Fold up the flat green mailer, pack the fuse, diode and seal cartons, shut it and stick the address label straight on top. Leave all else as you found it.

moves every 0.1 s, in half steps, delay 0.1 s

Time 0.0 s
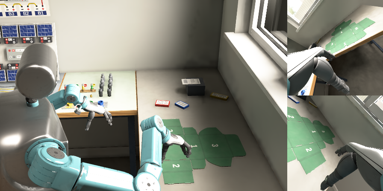C529 R527733539500600500592500540096t515488623i521606624m504606625e495701458 L440738607500600500408500460096t515512623i521394624m504394625e351718603

hold
E509501
E531503
E562506
E595509
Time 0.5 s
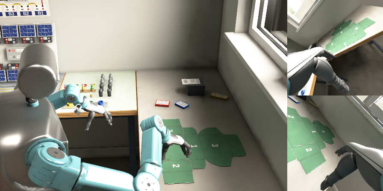C529 R527733539500600500592500540096t515488623i521606624m504606625e495701458 L440738607500600500408500460096t515512623i521394624m504394625e351718603

E621512
E637513
E641514
E632513
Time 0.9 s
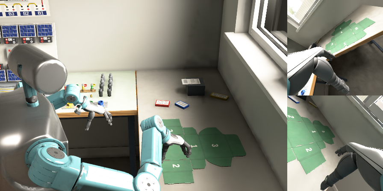C529 R527733539500600500592500540096t515488623i521606624m504606625e495701458 L440738607500600500408500460096t515512623i521394624m504394625e351718603

E611511
E579508
E545504
hold
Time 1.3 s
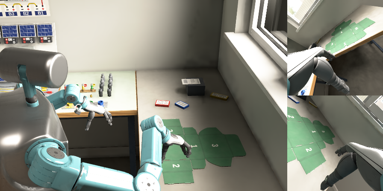C529 R527733539500600500592500540096t515488623i521606624m504606625e495701458 L440738607500600500408500460096t515512623i521394624m504394625e351718603

hold
hold
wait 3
E496500
E478500
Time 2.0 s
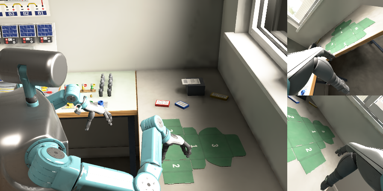C529 R527733539500600500592500540096t515488623i521606624m504606625e495701458 L440738607500600500408500460096t515512623i521394624m504394625e351718603

E447500
E414500
E387500
E373500
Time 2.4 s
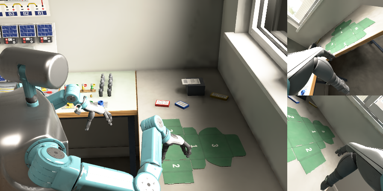C529 R527733539500600500592500540096t515488623i521606624m504606625e495701458 L440738607500600500408500460096t515512623i521394624m504394625e351718603

E373500
E388500
E417500
hold
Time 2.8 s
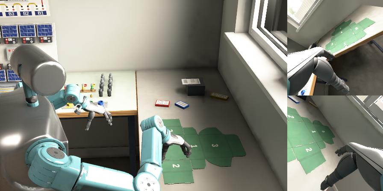C529 R527733539500600500592500540096t515488623i521606624m504606625e495701458 L440738607500600500408500460096t515512623i521394624m504394625e351718603

hold
hold
hold
hold
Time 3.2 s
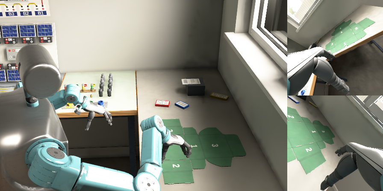C529 R527733539500600500592500540096t515488623i521606624m504606625e495701458 L440738607500600500408500460096t515512623i521394624m504394625e351718603

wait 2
B500501499
B503505497
B506512493
B510520488
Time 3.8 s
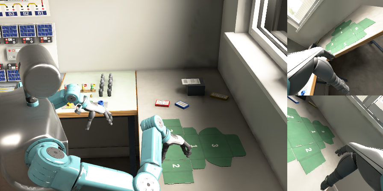C529 R527733539500600500592500539096t515488623i521606624m504606625e495701458 L441738608500600500408500461096t515512623i521394624m504394625e352718604

B514528484
B518535480
B521541476
B524546473
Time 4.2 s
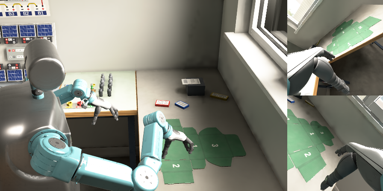C529 R530733547500600500594500534096t515488623i521606624m504606625e494701466 L448738621500600500406500466096t515512623i521394624m504394625e358718619

B526550471
B528553468
B530556466
B531559465
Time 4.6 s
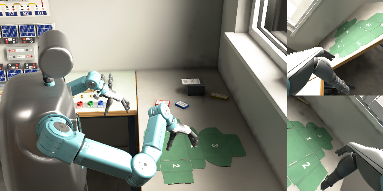C529 R536733558500600500597500526096t515488623i521606624m504606625e493701482 L460738638500600500404500474096t515512623i521394624m504394625e371718647

B531560465
B531559465
B531558465
B530556466
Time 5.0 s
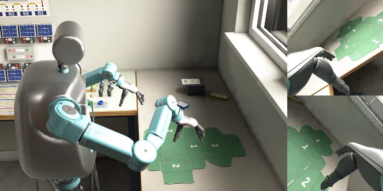C529 R545733572500600500599500515096t515488623i521606624m504606625e494701501 L478738660500600500401500485096t515512623i521394624m504394625e391718678

B529554468
B526550470
B523545473
B521540477
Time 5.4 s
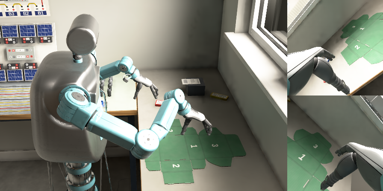C529 R556733584500600500600500504096t515488623i521606624m504606625e496701518 L500738680500600500400500496096t515512623i521394624m504394625e413718705

B518534480
B514527484
B510520488
B506512492
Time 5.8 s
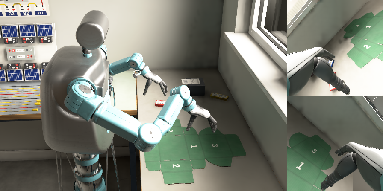C529 R562733590500600500600500499096t515488623i521606624m504606625e499701529 L511738689500600500400500501096t515512623i521394624m504394625e427718720

B502505497
hold
hold
hold
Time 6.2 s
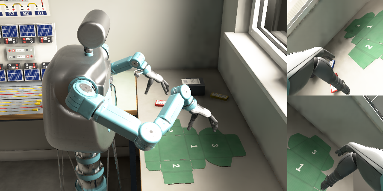C529 R563733591500600500600500497096t515488623i521606624m504606625e500701531 L513738690500600500400500503096t515512623i521394624m504394625e431718724

hold
hold
Li499500500m500505500
Li497500500m500529496
Li495500500m501554477
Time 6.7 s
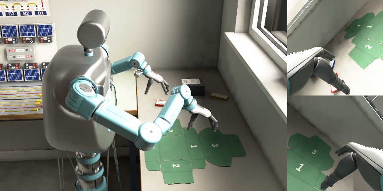C529 R563733591500600500600500497096t515488623i521606624m504606625e500701531 L513738690500600500400500503096t515512623i521394624m504395625e430718724

Li495500500m502554460
Lm502533455
Lm501512470
hold
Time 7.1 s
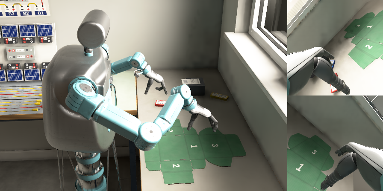C529 R563733591500600500600500497096t515488623i521606624m504606625e500701531 L513738690500600500400500503073t515512623i516395624m506454589e430718724

Lm500501495
Lm500500498
hold
Ri499500500m500495500
Ri497500500m500471496
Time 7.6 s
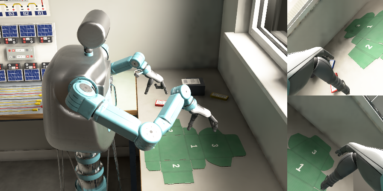C529 R563733591500600500600500497096t515488623i521606624m504606625e500701531 L513738690500600500400500503072t515512623i515395624m506456574e430718724

Ri495500500m501446477
Ri495500500m502446460
Rm502467454
Rm501488469
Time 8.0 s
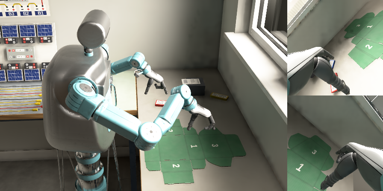C529 R563733591500600500600500497077t515488623i517605624m505555605e500701531 L513738690500600500400500503072t515512623i515395624m506456574e430718724

Rm500499488
Rm500499496
hold
hold
R500510494500488498500t500503501i500492502 L518510484498512498500t500497501i500508502
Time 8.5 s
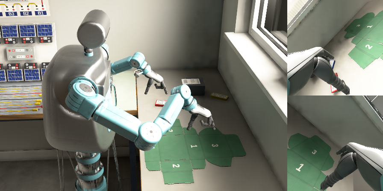C529 R563733591500600500600500497072t515488623i515605624m506544575e500701531 L513738690500600500400500503072t515512623i515395624m506456574e430718724

R498520486502474498500t500508502i500486502 L537520465498528496500t500492502i500514502
R497532476504462496500t500511501i500484497 L559532446498542494500t500489501i500516497
R497538470504452494500t500511500i500488494 L572540434496552494500t500489500i500512494
R497544468504446494500t500510498i500490487 L580544428494558492500t500490498i500510487
